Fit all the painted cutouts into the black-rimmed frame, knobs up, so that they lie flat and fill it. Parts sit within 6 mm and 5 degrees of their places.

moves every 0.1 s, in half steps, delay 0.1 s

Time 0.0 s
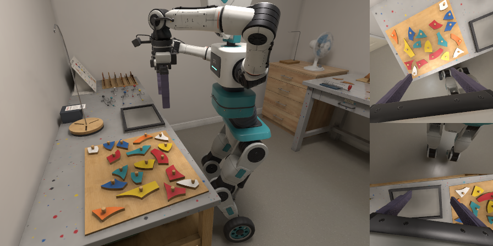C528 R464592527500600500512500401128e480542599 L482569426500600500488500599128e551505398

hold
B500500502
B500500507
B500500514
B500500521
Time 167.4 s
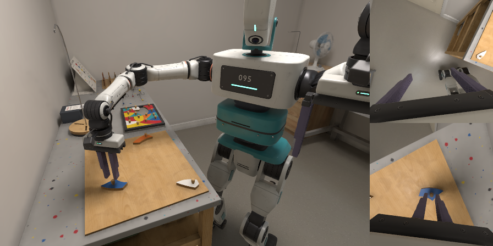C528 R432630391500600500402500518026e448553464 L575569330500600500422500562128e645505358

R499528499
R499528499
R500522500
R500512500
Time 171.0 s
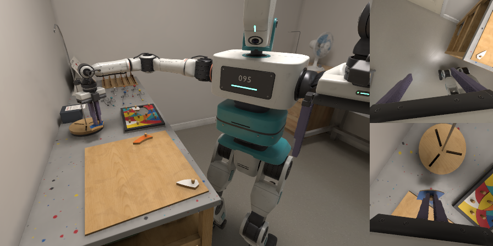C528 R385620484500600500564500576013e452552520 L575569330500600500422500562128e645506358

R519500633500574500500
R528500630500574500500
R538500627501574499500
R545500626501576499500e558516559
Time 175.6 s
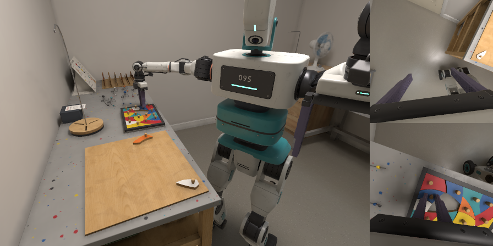C528 R425633570500600500554500416026e500567560 L575569330500600500422500562128e645505358

R511448458500476500500
R515464430500462500500e515496505
R521482401499446499500e513508502
R527496380499434499500e513508502
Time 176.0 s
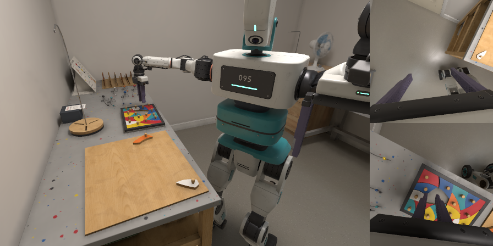C528 R427622561499600500567501426026e502563561 L575569330500600500422500562128e645505358

R529500370500426500500e501490501
R532500367500426497500e490474501
R532502364499426499500e478480496
R532504364499424499500e465492491
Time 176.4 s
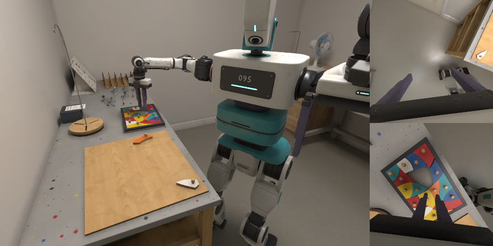C528 R433621534499600501595501470026e503562561 L575569330500600500422500562128e645505358

R530502366497424497500e448496484
R530500366497426497500e438496478
R529500367499428499500e428494470
R527502374497430500500e423490462
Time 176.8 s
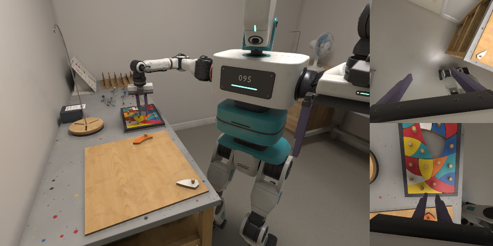C528 R440621505500600501597500526026e493560558 L575569330500600500422500562128e645505358

R525502392499440499500e426490459
R520504415499454499500
R513516443497470500500
R508528466497482500500
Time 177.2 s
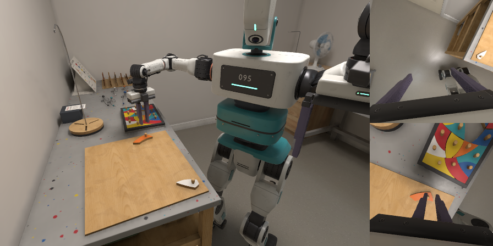C528 R446622482500600501576499565026e477558549 L575569330500600500422500562128e645505358

R502532485499490499500
R500530494
R499522499
R500514500
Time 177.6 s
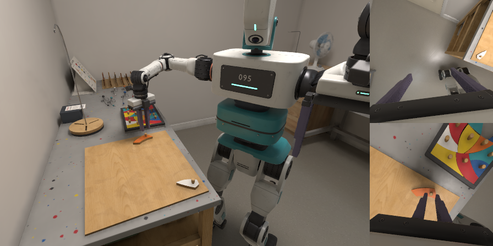C528 R447628477500600501570499572026e473556547 L575569330500600500422500562128e645505358

hold
R500502500
hold
hold
R499510501
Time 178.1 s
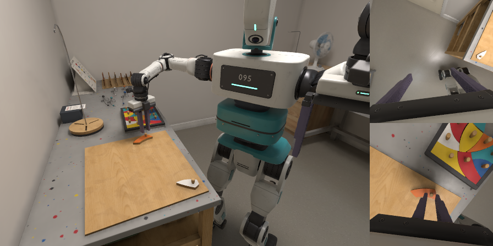C528 R447630477500600500570500572026e473556547 L575569330500600500422500562128e645505358

R499522501
R499528501
R501528501
R500520500
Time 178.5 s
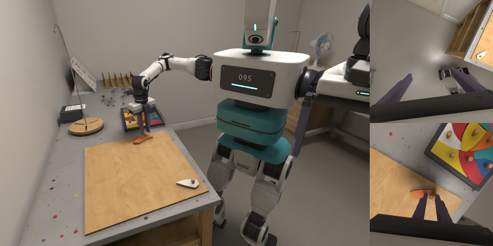C528 R446634477500600501570499572026e473556547 L575569330500600500422500562128e645505358

R500512500499500501500
hold
hold
hold
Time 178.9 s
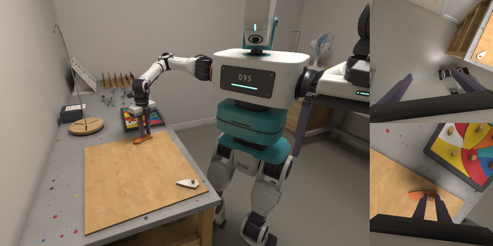C528 R447637478500600500570500572026e473556547 L575569330500600500422500562128e645505358

R499500499500500500474
hold
hold
hold
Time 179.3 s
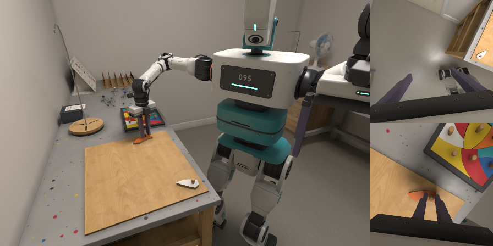C528 R446637477500600500570500572025e473556546 L575569330500600500422500562128e645505358

hold
hold
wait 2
R500488500
R500472500
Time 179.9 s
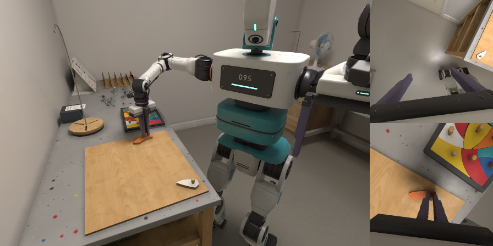C528 R446637477500600500570500572013e473556546 L575569330500600500422500562128e645505358

R500450503500502500500e508508506
R497436508500504500500e512508511
R487440528500510500500e520510514
R477452550501518499500
